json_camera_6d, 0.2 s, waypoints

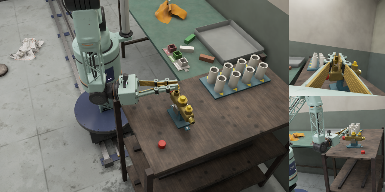R 127 -48 1217, 99 -10 -9, 1 74 -67, 11. Base. Camera 1035, 0 -67 -74
{"arm": {"position": [0.127, -0.048, 1.217], "rotation": [-0.135, -0.665, -0.734, 0.008, 0.740, -0.672], "gripper": 0.011}, "base": [0.000, 0.000, 0.000]}

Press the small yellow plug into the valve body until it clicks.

{"arm": {"position": [0.127, -0.048, 1.217], "rotation": [-0.135, -0.665, -0.734, 0.008, 0.740, -0.672], "gripper": 0.000}, "base": [0.000, 0.000, 0.000]}
